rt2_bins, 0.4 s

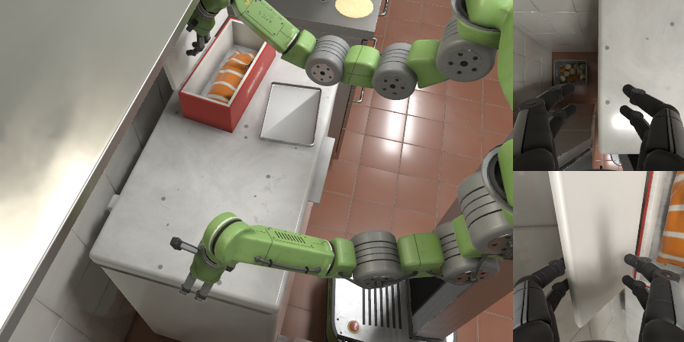R 777 -392 246, 60 -17 -79, -76 21 -62, 76, tips 19 -47 146, 18 46 147, -18 46 147, -18 -46 147. L 615 242 125, 34 -6 -94, -18 -98 0, 70, tips 18 43 147, 18 -43 147, -18 -43 147, -18 43 147. Base. Camera 434 590 1108, 7 -54 -84, -99 -12 -1

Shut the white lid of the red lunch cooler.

0 89 139 130 128 128 128 105 128 130 129 128 128 128 128 128 128 128 128 128 128 128 128 128 128 128 113 128 128 128 128 128 128 128 128 128 128 128 128 128 128 128
